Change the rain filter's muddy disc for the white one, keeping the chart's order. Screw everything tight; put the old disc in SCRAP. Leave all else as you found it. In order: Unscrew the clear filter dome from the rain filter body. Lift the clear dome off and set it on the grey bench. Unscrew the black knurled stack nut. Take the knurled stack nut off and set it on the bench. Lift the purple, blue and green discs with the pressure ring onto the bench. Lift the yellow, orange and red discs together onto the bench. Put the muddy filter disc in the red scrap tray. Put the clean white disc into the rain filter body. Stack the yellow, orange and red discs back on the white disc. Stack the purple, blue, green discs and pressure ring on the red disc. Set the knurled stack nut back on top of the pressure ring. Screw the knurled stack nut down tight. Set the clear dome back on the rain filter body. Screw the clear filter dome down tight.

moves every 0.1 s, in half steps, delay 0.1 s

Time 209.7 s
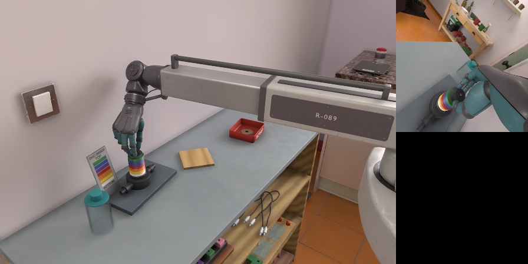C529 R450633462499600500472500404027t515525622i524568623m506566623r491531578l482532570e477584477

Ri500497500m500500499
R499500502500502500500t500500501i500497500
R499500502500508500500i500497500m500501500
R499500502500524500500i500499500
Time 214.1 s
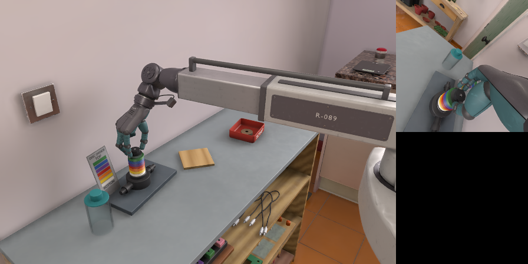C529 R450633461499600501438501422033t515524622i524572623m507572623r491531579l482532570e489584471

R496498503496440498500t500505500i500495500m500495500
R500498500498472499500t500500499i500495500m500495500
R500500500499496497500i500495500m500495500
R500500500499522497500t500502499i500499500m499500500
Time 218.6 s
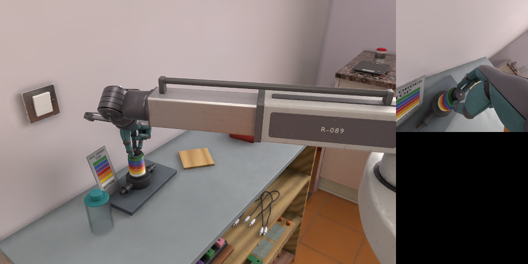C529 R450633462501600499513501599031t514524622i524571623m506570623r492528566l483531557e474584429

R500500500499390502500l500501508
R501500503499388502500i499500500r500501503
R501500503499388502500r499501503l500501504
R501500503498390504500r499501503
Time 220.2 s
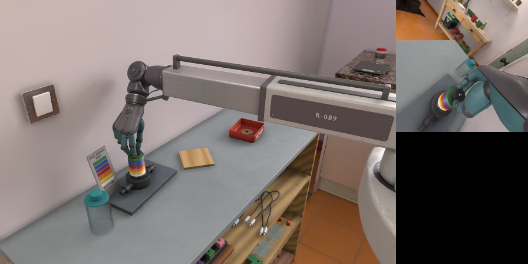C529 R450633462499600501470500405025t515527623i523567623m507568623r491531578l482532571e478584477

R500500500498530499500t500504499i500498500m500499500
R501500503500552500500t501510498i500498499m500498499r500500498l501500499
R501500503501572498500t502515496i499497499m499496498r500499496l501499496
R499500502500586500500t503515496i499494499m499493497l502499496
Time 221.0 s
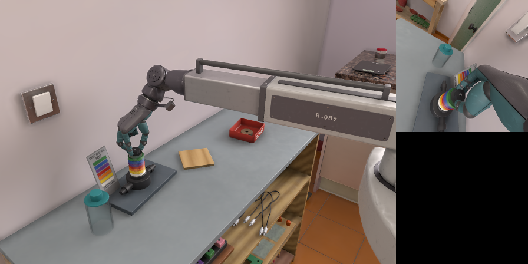C529 R450633462501600499410501457021t511529621i524565623m506566623r492530574l483531565e495584465

R500498500502518501500t508513497r500499496l501499496
Ri498493498r500499496
R499498502500500500500t509513496r500499496
Rt510513496r500499496l500501499
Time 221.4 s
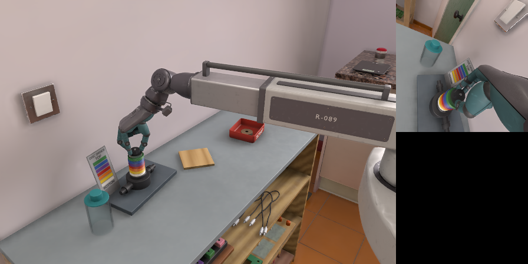C529 R450633462500600500403500474021t511529622i524564623m506565623r492529569l484530560e498584461

hold
hold
Rr500500497l500501499
R501498498
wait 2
R500496500500548500500r500501498
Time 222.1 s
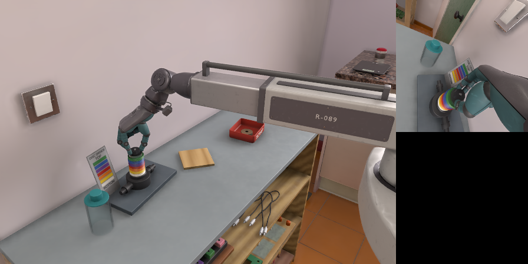C529 R450633462500600500404500473021t512529622i524565623m506565623r492528565l483531557e498584461

R501496498500594500500
R502496496500614500500
R501496498502608501500
R500496500504572502500
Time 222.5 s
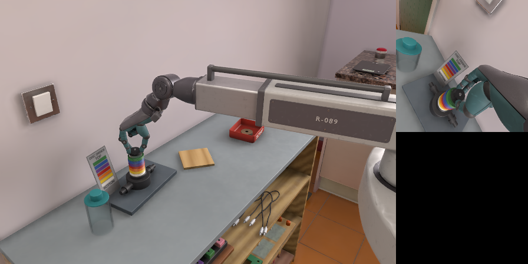C529 R450634462501600499403501524021t510530622i524565623m506566623r492529564l483531556e501583449

R501496503504530502500m500490497
hold
hold
R500498504500524500500
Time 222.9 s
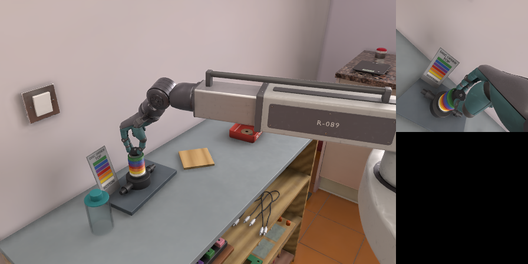C529 R450633461500600500416500554021t514530622i524564623m507568624r492529564l483531556e499584441

R500498504500546500500
R503498504500558500500
R502498505500556500500
R502496505500538500500
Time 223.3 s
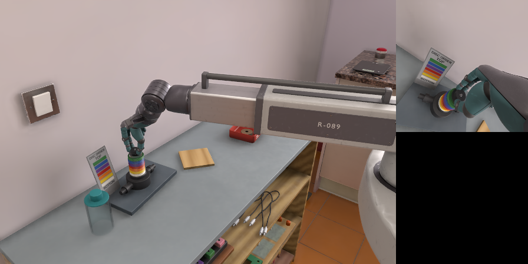C529 R450633461500600499431500573021t513530622i525563623m507568624r492529564l483531556e496584436

R504496506501516498500t507511497m499488496
Rt502510497m499488495
hold
Rt501507498i499498500m499491497
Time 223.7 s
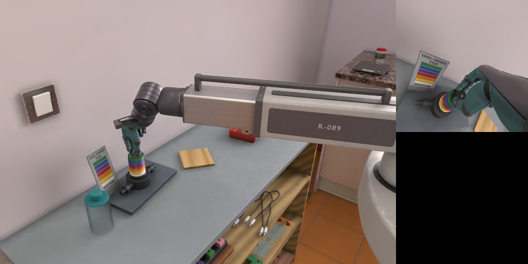C529 R449633461500600499444501583018t519532621i524561622m507568623r492529564l483531556e493583434

Rt500502499i500499500m500497499
R506498505500498500500t501500500i500501500m500501500r500500501
R506498505500494500500t500499500r500500501
R506498505500488500500i499501500m500501500r500500499
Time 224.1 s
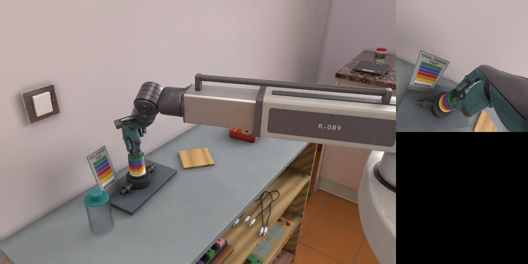C529 R449633461500600499443500582020t519531622i525562622m507570624r492529565l483531557e493583434

R506498505501470498500t500499500i499501500m500501500r500500499
R505498504501450498500t500497500i499503500m500503500
R504500506500430500500t499492500i499508500m500505500r500500503l500499503
R502500505500414500500t497490500i499510500m500504499r499501507l499500504
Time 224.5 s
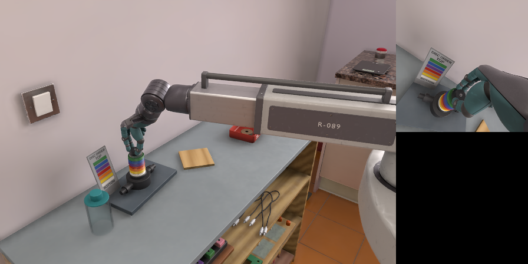C529 R450633461501600500424501565025t519528622i525566623m507572624r493529565l483531557e497583437

R503500504500406500500t496493500i499509500m500501499r499501505l499500509
R499500502498402499500t497498500i500504500r499502508
R499500502497404501500i500500501r500502507l500501505
R498500504497404501500t499503500i500499500m500498500l500502506
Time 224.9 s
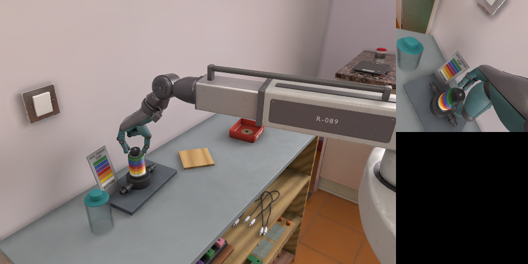C529 R450633461501600500400501504039t516521622i524575623m507574623r492530574l482531565e501583451

R499500502497404501500t500505500i500496500m500495500r500501503
R497500501497408501500i500493499l500501504
R497500501497432501500t500504500i500494500m500495500
R497500501497460501500t500503500i500495500m500495500
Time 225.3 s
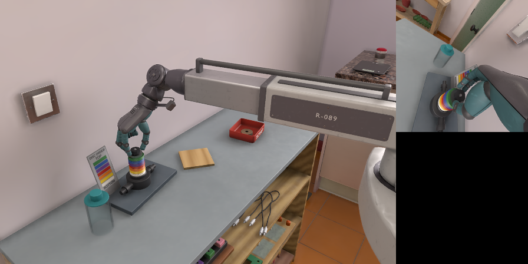C529 R450633462500600500418501443029t515525622i524569623m507570623r492532578l482532570e494583467

R499500502499486502500t499499500i500496500m500495500
R499500502500506500500i500495500m500495500
R499500502500528500500i500495500m500499500
R499500502500548500500i500495499
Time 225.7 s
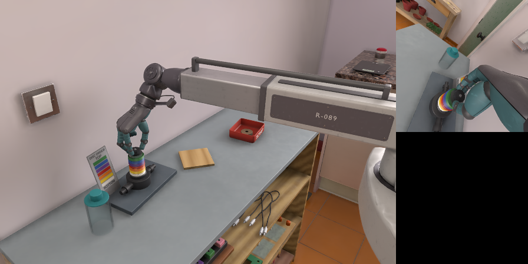C529 R450633462500600500421500438025t515524622i524564623m507565623r492532579l482532570e491583470

R502500501500570500500t501507498i499497499m499496498r500500499
R502500501500584500500t502518495i498493498m499490496r500499496l501499497
R501498503502592501500t503526491i497488497m499485494l501499496
R500498504502588501500t504526489i498486496m499482492r500499496l502499496
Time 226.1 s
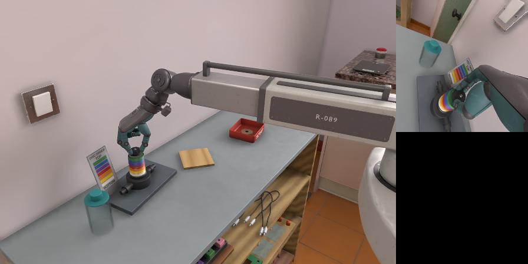C529 R450633461501600499401501485021t514529621i524562622m507567623r492531577l482532569e499583460

R499498506501564503500t507525490i498488496m499480492r500499496l502499496
R499498506502538501500t511525490m498479491r500499496l501499496
R501498507502518501500t513526490i497491497r500499496l501499496
Rt515526489r500499496l501499496
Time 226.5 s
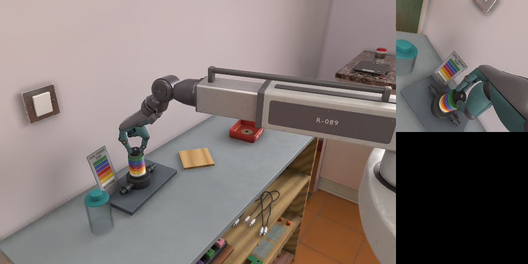C529 R450633461500600499403500524019t507529621i524558622m506567624r492530572l483531563e501584449

Rr500499496l501500497
R500498509501502498500
Rt515526489i497490497r500499496l500500498
hold
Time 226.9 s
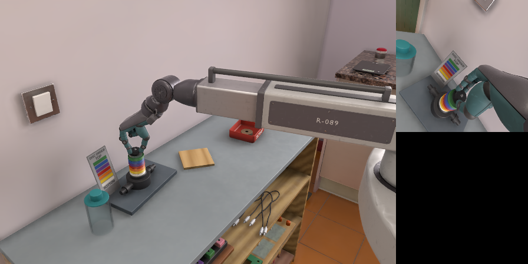C529 R450633461500600499403500526019t509530621i524559622m505567624r492529569l484530560e501584448

Rt511520493i498492498m500484494l500500499
Rt496505498i500498499m500495498r500500501l500500501
Rt492497500i500501500m500501500r500501502
Ri500502500m500501500
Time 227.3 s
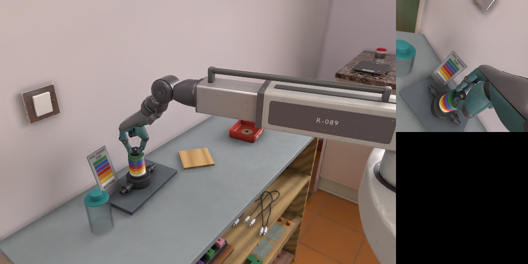C529 R450633461500600499403500526017t516531621i525559622m505568624r492528568l483530558e501584448

Rt494498500i500502500m500501500
Rt496498500i500502500
Rt498497499i500504500m500503499
Rt500493500i499510501m500505499r500500503l500500502
